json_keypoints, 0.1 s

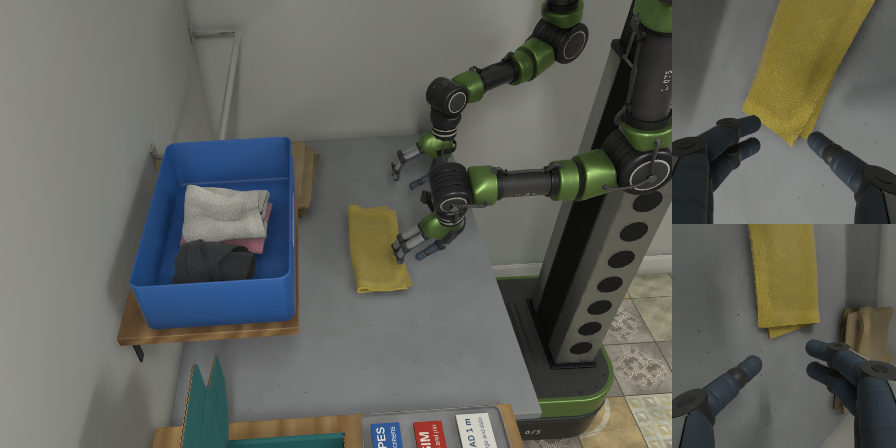R 381 -82 92, 63 11 -77, 77 1 64, 40, tips 0 -29 146, 12 28 147, -12 28 147. L 405 181 90, 51 -9 -86, -82 -34 -45, 43, tips 0 31 146, 12 -30 147, -12 -29 147. Base. Camera 574 1041 1001, -1 -73 -68, -100 4 -3
{"right": {"points": [305.2, -95.8, 183.8, 357.8, -82.4, 72.6, 404.2, -82.0, 111.0], "thumb": [0.0, -29.2, 145.6], "index": [11.5, 28.2, 146.8], "middle": [-11.5, 28.2, 146.7]}, "left": {"points": [343.7, 192.5, 193.1, 378.6, 170.4, 76.1, 430.5, 191.9, 104.5], "thumb": [0.0, 30.7, 145.6], "index": [11.5, -29.5, 146.8], "middle": [-11.5, -29.3, 147.0]}, "base": [0.0, 0.0, 0.000]}

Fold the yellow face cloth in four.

{"right": {"points": [297.1, -110.8, 181.4, 352.5, -99.4, 71.3, 398.2, -99.2, 110.9], "thumb": [0.0, -29.0, 145.6], "index": [11.5, 27.5, 146.7], "middle": [-11.5, 28.3, 146.6]}, "left": {"points": [355.4, 191.4, 195.6, 385.6, 168.9, 77.3, 436.6, 198.8, 102.0], "thumb": [0.0, 30.5, 145.6], "index": [11.5, -30.4, 146.8], "middle": [-11.5, -30.2, 147.0]}}
